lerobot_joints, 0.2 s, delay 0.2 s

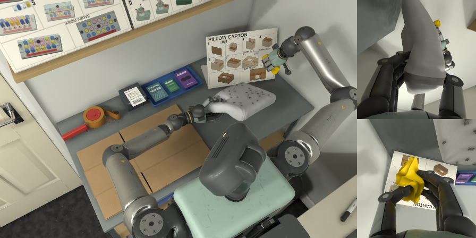R joints 106 81 -88 86 -84 -10 3, 551 -622 264, 42 -16 -90, 4 99 -16, 11, tips 0 -12 143, 23 9 145, 0 16 146, -23 10 145. L joints 73 6 -113 76 25 26 -74, 491 -295 194, -12 -99 4, 45 -2 89, 23, tips 0 31 144, 23 -13 146, 0 -10 147, -23 -9 147. Torso joints 741. Camera -99 259 1258, 49 -27 -83, -48 -88 1
{"right_j1.pos": 106.0, "right_j2.pos": 81.5, "right_j3.pos": -87.9, "right_j4.pos": 86.2, "right_j5.pos": -83.7, "right_j6.pos": -10.2, "right_j7.pos": 2.9, "right_grip.pos": 8, "right_thumb_x.pos": 0.0, "right_thumb_y.pos": -12.3, "right_thumb_z.pos": 142.9, "right_index_x.pos": 23.0, "right_index_y.pos": 8.7, "right_index_z.pos": 144.8, "right_middle_x.pos": 0.0, "right_middle_y.pos": 16.0, "right_middle_z.pos": 146.4, "right_ring_x.pos": -23.0, "right_ring_y.pos": 9.6, "right_ring_z.pos": 145.1, "left_j1.pos": 73.4, "left_j2.pos": 6.1, "left_j3.pos": -112.9, "left_j4.pos": 75.8, "left_j5.pos": 25.1, "left_j6.pos": 26.5, "left_j7.pos": -74.1, "left_grip.pos": 19, "left_thumb_x.pos": 0.0, "left_thumb_y.pos": 30.7, "left_thumb_z.pos": 144.1, "left_index_x.pos": 23.0, "left_index_y.pos": -12.7, "left_index_z.pos": 146.0, "left_middle_x.pos": 0.0, "left_middle_y.pos": -10.5, "left_middle_z.pos": 146.8, "left_ring_x.pos": -23.0, "left_ring_y.pos": -9.1, "left_ring_z.pos": 147.1, "t1.pos": 740.6}

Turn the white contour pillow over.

{"right_j1.pos": 106.0, "right_j2.pos": 81.5, "right_j3.pos": -87.9, "right_j4.pos": 86.3, "right_j5.pos": -83.8, "right_j6.pos": -10.3, "right_j7.pos": 3.1, "right_grip.pos": 0, "right_thumb_x.pos": 0.0, "right_thumb_y.pos": 7.1, "right_thumb_z.pos": 133.1, "right_index_x.pos": 23.0, "right_index_y.pos": 0.6, "right_index_z.pos": 141.4, "right_middle_x.pos": 0.0, "right_middle_y.pos": 2.9, "right_middle_z.pos": 141.7, "right_ring_x.pos": -23.0, "right_ring_y.pos": 0.6, "right_ring_z.pos": 141.2, "left_j1.pos": 76.7, "left_j2.pos": 1.0, "left_j3.pos": -119.2, "left_j4.pos": 66.8, "left_j5.pos": 28.2, "left_j6.pos": 32.1, "left_j7.pos": -90.5, "left_grip.pos": 6, "left_thumb_x.pos": 0.0, "left_thumb_y.pos": 6.0, "left_thumb_z.pos": 136.4, "left_index_x.pos": 23.0, "left_index_y.pos": 1.3, "left_index_z.pos": 141.0, "left_middle_x.pos": 0.0, "left_middle_y.pos": 4.5, "left_middle_z.pos": 140.8, "left_ring_x.pos": -23.0, "left_ring_y.pos": 5.6, "left_ring_z.pos": 140.5, "t1.pos": 740.6}
